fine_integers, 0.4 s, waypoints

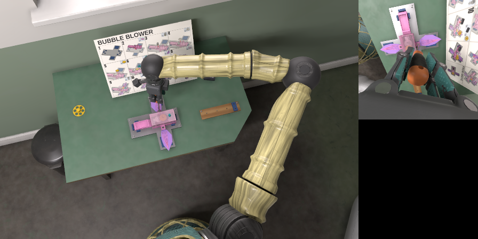R 643 -339 954, 0 0 -100, 64 -76 0, 30. Base. Camera 155 -78 2141, 28 -21 -94, -61 -79 0
64309,-33943,95350,-29491,-10779,-28,3045,0,0,0

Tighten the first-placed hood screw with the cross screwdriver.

64602,-33867,95327,-22774,-21697,-67,2029,0,6,-2
